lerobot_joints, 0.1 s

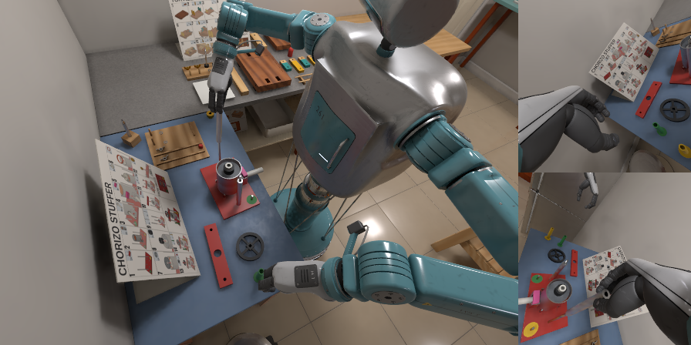R joints 76 60 -54 132 80 -75 19, 408 -171 341, 7 0 -100, 66 75 5, 8, tips 16 36 124, 23 59 125, 6 58 125. L joints 122 81 -114 120 86 -55 15, 449 329 301, 0 0 -100, -90 43 0, 35, tips 15 -22 124, 21 -72 125, 4 -72 125. Torso joints 349. Base. Camera 583 363 840, -31 -47 -83, -90 42 10
{"right_j1.pos": 76.5, "right_j2.pos": 60.4, "right_j3.pos": -53.6, "right_j4.pos": 131.9, "right_j5.pos": 79.8, "right_j6.pos": -74.6, "right_j7.pos": 19.3, "right_grip.pos": 8, "right_thumb_x.pos": 15.7, "right_thumb_y.pos": 35.8, "right_thumb_z.pos": 123.8, "right_index_x.pos": 23.3, "right_index_y.pos": 59.3, "right_index_z.pos": 124.8, "right_middle_x.pos": 6.3, "right_middle_y.pos": 58.3, "right_middle_z.pos": 124.9, "left_j1.pos": 122.4, "left_j2.pos": 81.5, "left_j3.pos": -113.7, "left_j4.pos": 119.9, "left_j5.pos": 85.8, "left_j6.pos": -54.5, "left_j7.pos": 15.0, "left_grip.pos": 37, "left_thumb_x.pos": 14.8, "left_thumb_y.pos": -21.9, "left_thumb_z.pos": 123.9, "left_index_x.pos": 20.7, "left_index_y.pos": -72.1, "left_index_z.pos": 125.0, "left_middle_x.pos": 3.9, "left_middle_y.pos": -72.3, "left_middle_z.pos": 125.2, "t1.pos": 348.9, "forward.pos": 0.0, "left.pos": 0.0, "turn_left.pos": 0.0}

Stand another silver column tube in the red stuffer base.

{"right_j1.pos": 75.0, "right_j2.pos": 62.4, "right_j3.pos": -52.5, "right_j4.pos": 131.3, "right_j5.pos": 81.8, "right_j6.pos": -72.1, "right_j7.pos": 17.6, "right_grip.pos": 0, "right_thumb_x.pos": 16.9, "right_thumb_y.pos": 52.1, "right_thumb_z.pos": 117.8, "right_index_x.pos": 22.1, "right_index_y.pos": 51.8, "right_index_z.pos": 122.0, "right_middle_x.pos": 5.8, "right_middle_y.pos": 50.0, "right_middle_z.pos": 121.0, "left_j1.pos": 122.4, "left_j2.pos": 81.5, "left_j3.pos": -113.7, "left_j4.pos": 119.8, "left_j5.pos": 85.8, "left_j6.pos": -54.5, "left_j7.pos": 15.0, "left_grip.pos": 37, "left_thumb_x.pos": 14.9, "left_thumb_y.pos": -21.8, "left_thumb_z.pos": 124.0, "left_index_x.pos": 20.7, "left_index_y.pos": -72.1, "left_index_z.pos": 125.0, "left_middle_x.pos": 3.9, "left_middle_y.pos": -71.4, "left_middle_z.pos": 125.1, "t1.pos": 348.9, "forward.pos": 0.0, "left.pos": -0.1, "turn_left.pos": 0.0}
